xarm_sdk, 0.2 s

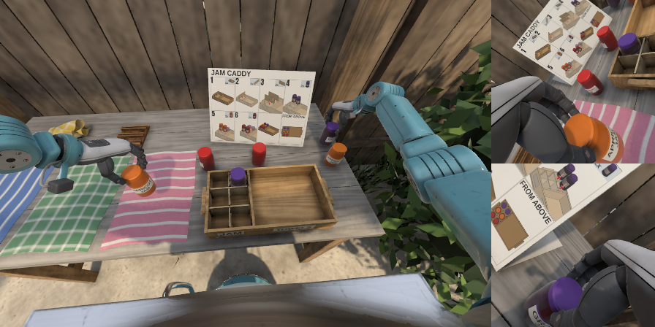R 657 -406 910, 0 0 -100, 98 19 0, 43, tips 14 15 124, 21 73 125, 4 72 125. L 421 274 1003, 0 0 -100, -82 57 0, 43, tips 14 -15 124, 21 -74 125, 4 -73 126. Base. Camera 129 -6 1395, 60 -5 -80, -8 -100 0
right.set_servo_cartesian([656.8, -406.1, 910.4, -179.8, 0.1, 101.2])
right.set_gripper_position(382)
right.move_thumb(14.4, 14.6, 124.4)
right.move_index(21.3, 73.0, 125.2)
right.move_middle(4.3, 72.4, 124.8)
left.set_servo_cartesian([420.7, 274.1, 1002.9, 180.0, 0.1, -124.9])
left.set_gripper_position(381)
left.move_thumb(14.1, -15.4, 124.4)
left.move_index(21.1, -73.6, 125.2)
left.move_middle(4.1, -73.3, 125.8)
base.move(0.0, 0.0, 0.0)

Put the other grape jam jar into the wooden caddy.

right.set_servo_cartesian([651.4, -398.6, 948.4, -179.8, 0.1, 101.7])
right.set_gripper_position(249)
right.move_thumb(17.7, 49.8, 115.1)
right.move_index(20.2, 49.6, 118.3)
right.move_middle(4.8, 60.1, 121.0)
left.set_servo_cartesian([420.3, 274.2, 1004.0, 180.0, 0.2, -124.9])
left.set_gripper_position(250)
left.move_thumb(18.0, -51.5, 114.3)
left.move_index(20.3, -50.0, 117.7)
left.move_middle(4.6, -60.3, 121.8)
base.move(0.0, 0.1, 0.0)
